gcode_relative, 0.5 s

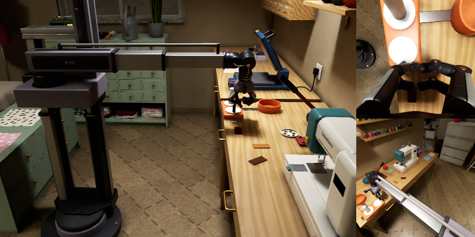R -11 918 837, -24 -1 -97, 3 100 -2, 0, tips 0 0 147, 18 12 109, -18 11 108, -18 -11 108. Camera 1401 718 1413, -91 -7 -42, -7 100 -2

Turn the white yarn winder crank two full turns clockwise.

G91 G1 X-2.4 Y-48.6 Z0.7
